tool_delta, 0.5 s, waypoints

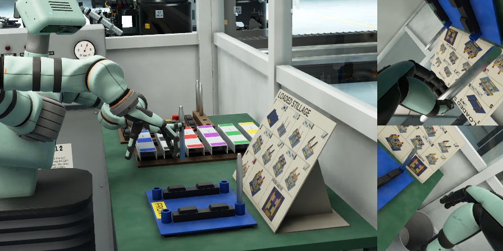R -93 404 1288, -1 100 0, 99 1 16, 81, tips 13 -10 103, 18 89 104, 3 90 105. L -41 463 1748, 95 5 31, -31 -7 95, 12, tips 12 -27 105, 18 -51 106, 4 -51 105. Base. Camera 648, -1 26 97, 100 3 0

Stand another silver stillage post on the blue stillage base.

R500500500500500500500 L489323414535498502488t501492498i500507498m500502499
